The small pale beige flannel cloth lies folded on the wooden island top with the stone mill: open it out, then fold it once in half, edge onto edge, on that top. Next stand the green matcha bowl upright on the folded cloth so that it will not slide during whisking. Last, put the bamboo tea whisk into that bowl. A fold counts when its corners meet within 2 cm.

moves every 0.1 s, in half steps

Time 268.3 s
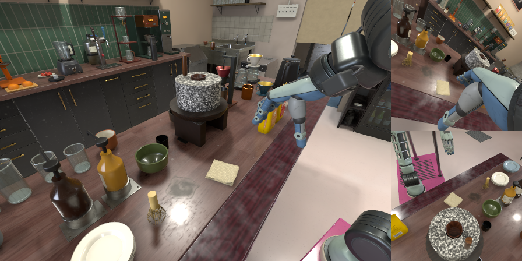C533 R540551329500600499445500584080t513490603i518589604m503590605r489590602l476588586e654538288

R501498498
Rm500499500
Ri498500500m500484499r500491501l500498501
Ri496500500m500463488r500464495l502480506
Ri496500500m501453468r502446473l505455497
Ri497500500m502464463r502456456l506448473
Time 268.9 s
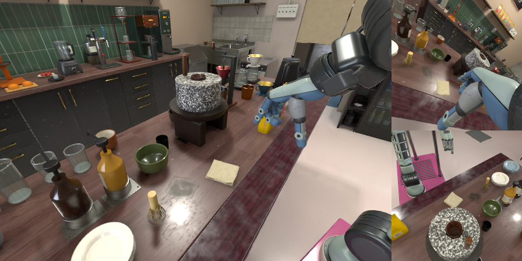C533 R540551328500600499445500584069t513490603i514589604m504553593r489554596l478566591e654538288

Rm501484473l504467460
Rm501496488l502489468
Rm500498494l500500488
Rt500501500m500500496r500501495l500501496
R500512504502498501500t500508501i500492501m500500497r500501496
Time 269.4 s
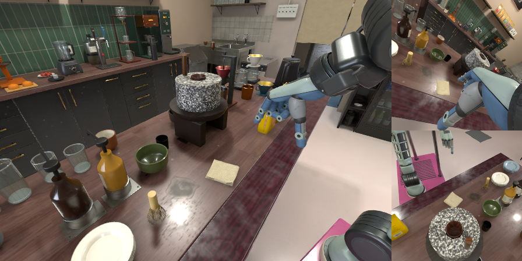C533 R540551328500600499445500584060t513490603i513589604m505536564r491533558l482532552e654538288

R496530514502494504500t500511498i500489497
R491550523504488505500t500514492i500487491
R487572534506482506500t500513487i500488487
R486586540506480506500t500510489i500490490
R486590543507480509500t500510493i500490495
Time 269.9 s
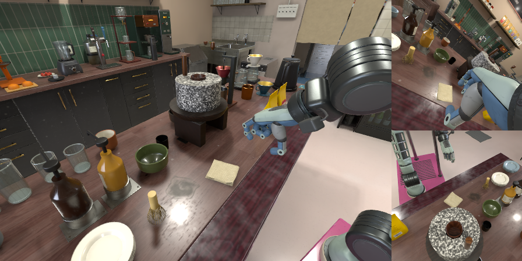C533 R536569338495600504434494575030t513510592i513568592m505537563r491534556l482533551e658538288

R485594542507480509500t501509497i501490498
R485594542507478509500t500504499i500496499l500500499
R483594544507478509500t501510498i502491497m500500498r500500498l500500498
R483594544507480509500t500501500i500498500m501500500r501500500l500499500
R483594544507480509500i500499501m500500501r500500501
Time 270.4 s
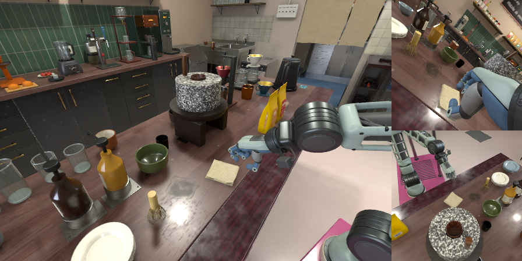C533 R532593349487599508422485561014t514520590i515557590m505537561r492534555l482533549e658537294

R485594542508478510500t500500501m500500501r500500501
R485590542508480507500t500505499i501494499m500500499r500500499l501500499
R486584540508482507500t501513496i502487495m500500497r500500497l501500498
R489568531505484508500t500499500i500501500m500499500r500500501l500501500
R494548522504488505500t500496501m500500501r500500501
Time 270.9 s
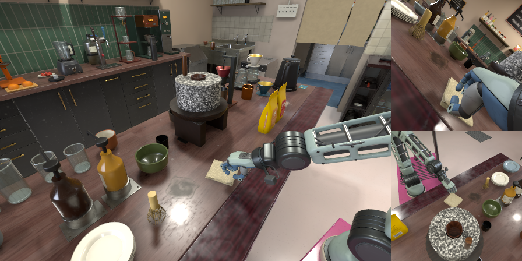C533 R528617360478597511414475545005t514526588i515551589m505536561r492534554l482533549e649533307

R497526512503494502500l500500501
R498508503
hold
hold
hold
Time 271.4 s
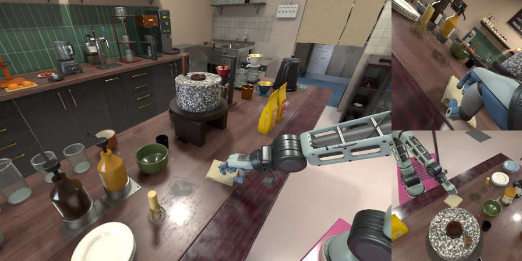C533 R527621362477597512413474542015t514520590i514559591m505537562r492534555l482533550e646533310

hold
hold
hold
hold
R508508495499498502500
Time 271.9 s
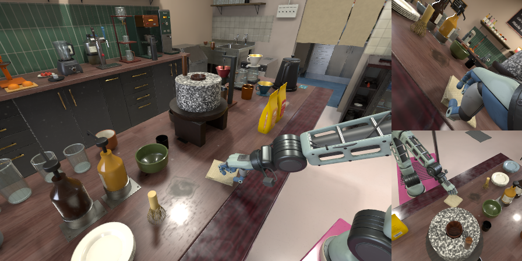C533 R527621362477597512413474542015t514520590i514559591m505537562r492534555l482533550e646533310

R512518491497496501500
R510514492
hold
hold
hold
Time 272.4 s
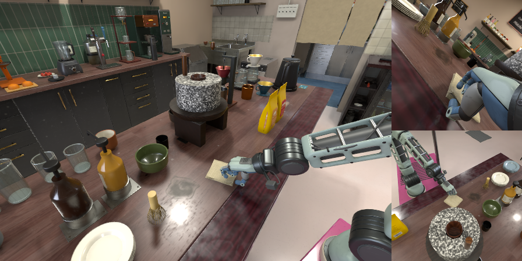C533 R529623361476597510413474541015t514520590i514559591m505537562r492534555l482533550e647532311

hold
R500502500
R500504500
R501504498
R501504498
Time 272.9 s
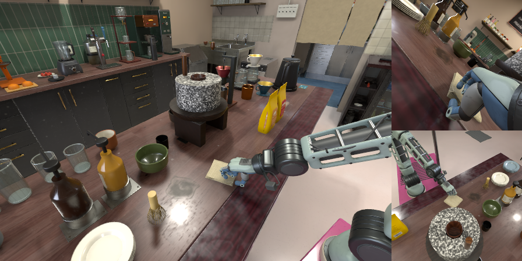C533 R529624361476597510413474541015t514520590i514559591m505537562r492534555l482533550e647532311

R500504500
R501504498
R501504498
R501504498
R500504500
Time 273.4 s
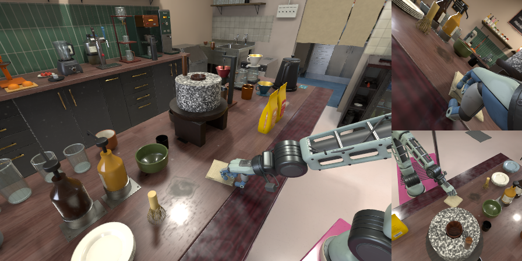C533 R529626361476597510413474541015t514520590i514559591m505537562r492534555l482533550e646532311

R501498498
hold
hold
hold
Rt500500501
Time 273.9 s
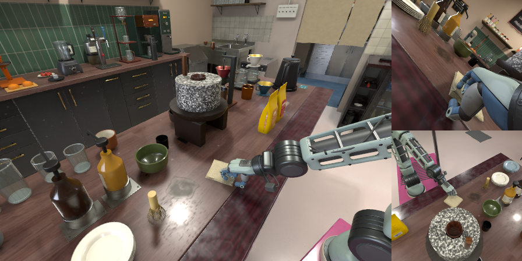C533 R529626360477597510413474541015t514520590i514559591m505537562r492534555l482533550e646532311

hold
R500498500t501505500i501496500
R500496500
Ri500495501
R501496498i500496501
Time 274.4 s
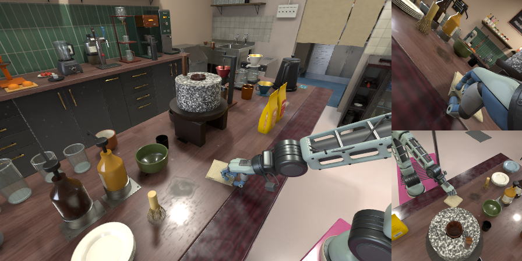C533 R529625361476597510413474541008t515524590i515554592m505537562r492534555l482533550e646532311

Rt500501500i500495500
Rt500502500i501494500
Rt500503500i501494500
Rt500503500i501495500
Rt500503500i501495500
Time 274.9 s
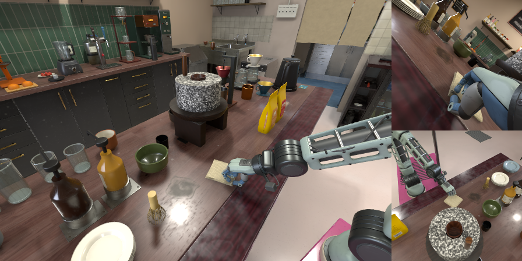C533 R529625361476597510413474541001t515528591i516546592m505537562r492534555l482533550e646532311

Rt500503500i501495499
Rt499504500i500495499
Rt500504500i500495499
Rt500505500i500496499
Rt500505499i501496498
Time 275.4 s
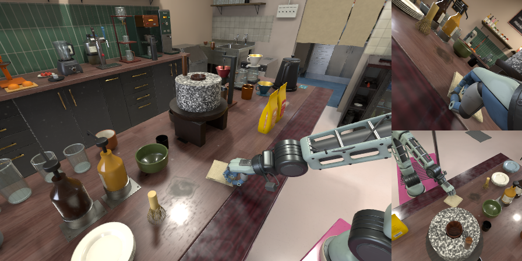C533 R529625361476597510413474541000t514530592i516543593m505537562r492534555l482533550e646532311

Rt501503498i501497497
Rt501505497i501494496m500500499r500500499l500500499
Rt501508495i501492494m500500497r500500497l501500498
R500494500
R497484505m500500497l501500498
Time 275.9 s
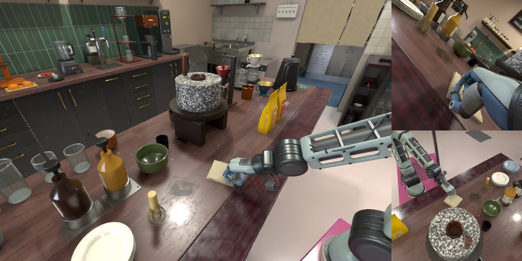C533 R529624361476597510413474541000t515531591i517542592m505537560r492534553l483533548e646532311

R495474509m500500497r500500498l500500498
R495470513i500492495r500500498
R496472511m500500497r500500498l500500498
Rr500500498
Rm500500498r500500498l500501498
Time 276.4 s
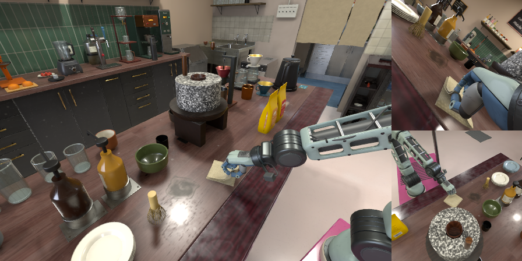C533 R528619363476597510413474541000t514531591i516542592m506537556r492533550l482533545e649532314

R500498500m500500498r500500498
Rm500500498r500501498l500501498
R498498503m500501498
R492494518501500498500l500501499
R487490534499500497500r499501499
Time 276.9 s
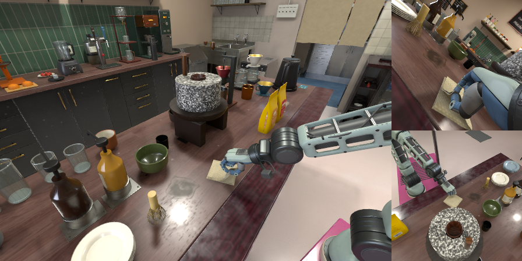C533 R526618367477597511412475541000t514531591i516542592m506538553r492534548l482534543e647532315

R483488548498500496500
R483488557499500495500
R485490561499500495500r500501499
R491494562498500496500
R500496563498500496500
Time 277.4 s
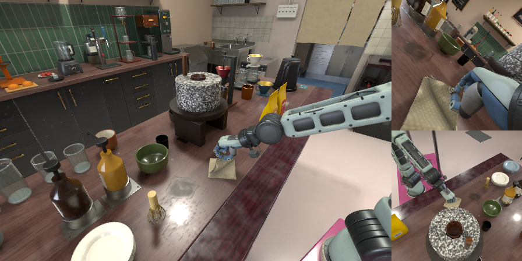C533 R523616383482598508411480542000t514531591i516542592m506538553r492536547l482535543e641532326

R513500561499500495500r500501500
R527500556499500495500
R541504545499500495500
R550510534499500495500
R556516524
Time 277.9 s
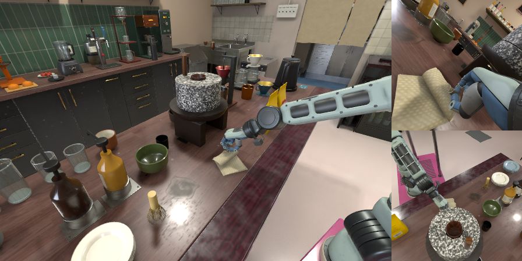C533 R533618396487599507411485542000t514531591i516542592m506538553r492536547l482535543e640532328

R558524511499500497500
R555524502
R543522498
R530516497
R515508497
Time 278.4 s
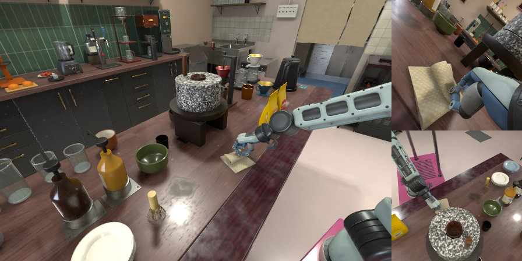C533 R545624397488599506411486542000t514531591i516542592m506538553r492536547l482535543e648532328

hold
hold
R493490500500510500500
R488482500500520500500
R486478501500526500500
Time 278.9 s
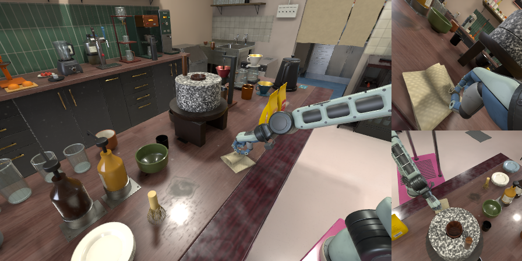C533 R543622397488599507415486551000t514531591i516542592m506538553r492536547l482535543e647532326

R484476500500530500500
R481476500500530500500
R481476500500530500500
R485478503500530500500
R488480505502532501500
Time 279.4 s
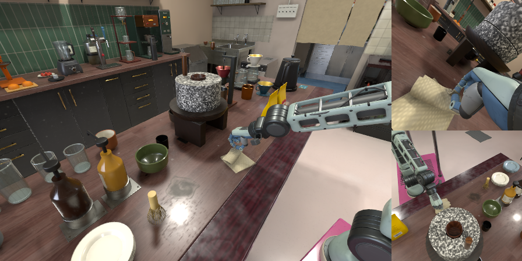C533 R539616398491599510433487573000t514531591i516542592m506538553r492536547l482535543e641532319

R490484506502532501500
R492486505502530501500
R494488506500530500500
R494488506500530500500
R494488506502530501500
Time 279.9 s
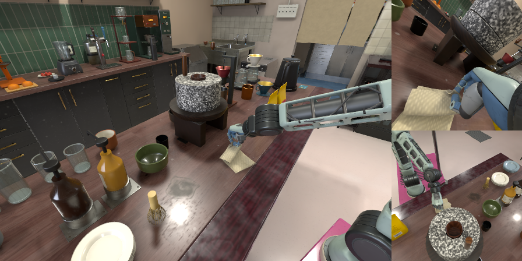C533 R536613400494599512456486589000t514531591i516542592m506538553r492536547l482535543e637532320

R496488507502532501500
R494488506500530500500
R494490506500530500500
R496488507500530500500
R494490506500528500500
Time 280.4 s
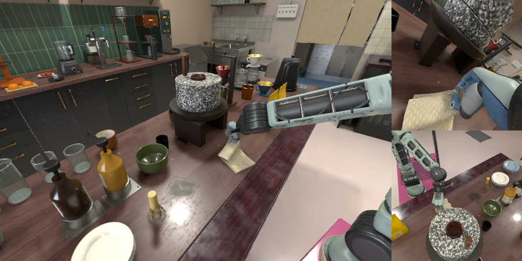C533 R535610402498599514483486598000t513531591i516542592m506538553r492536547l482535543e632532325

R494490506500526500500
R497492505500520500500
R499496502500510500500
hold
hold
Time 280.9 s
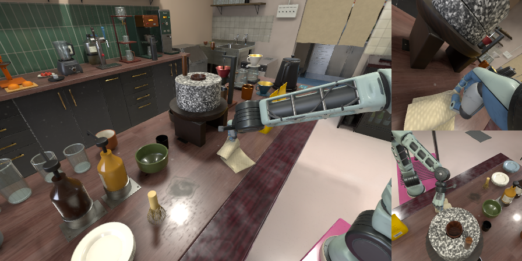C533 R534610403499599514495486599000t513531591i516542592m506538553r492536547l482535543e629532329

R505490508502508501500
R508482518504518500500
R508480526504522500500
R510482529504524500500
R516488532505526499500
